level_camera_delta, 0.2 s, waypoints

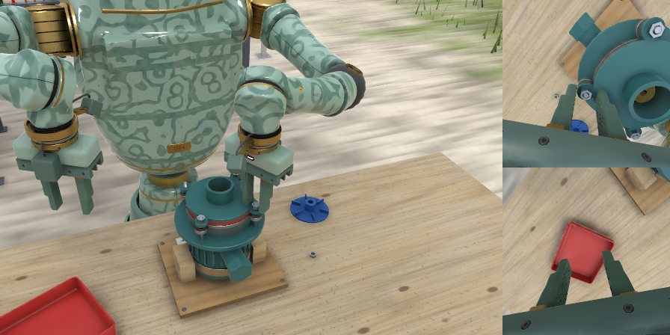R -268 478 554, -1 100 1, 99 1 -15, 42. L 28 520 622, 0 100 0, -79 0 61, 26. Base. Camera 720, 2 58 81, 100 -4 0

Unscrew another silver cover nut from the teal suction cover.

R500500500 L500500499500500499474 B500500500
